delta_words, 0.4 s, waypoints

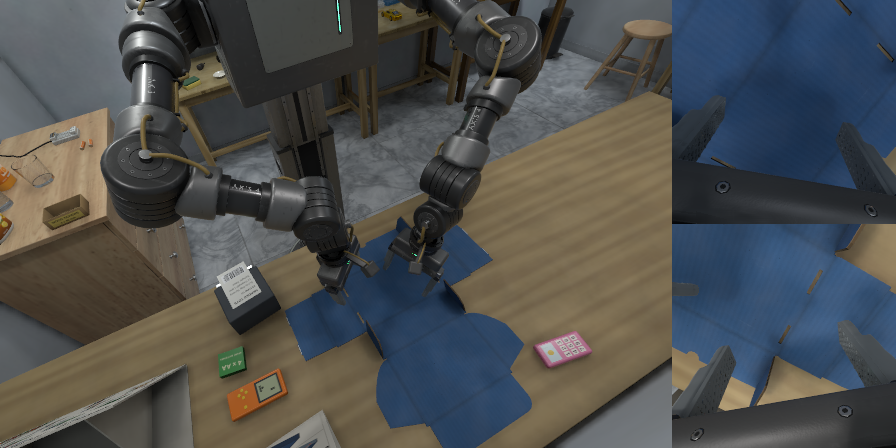R -44 656 386, 12 99 7, -39 11 -91, 92. L 92 693 407, -26 96 -8, -77 -15 62, 100. Base. Camera 762, -9 76 65, 99 11 0

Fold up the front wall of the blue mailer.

R left 28 up 3 away 50 tipnear 4 ccw 23 tipleft 4 open 18 L left 22 down 34 away 10 tipnear 5 cw 24 tipright 8 open 10 B500500500
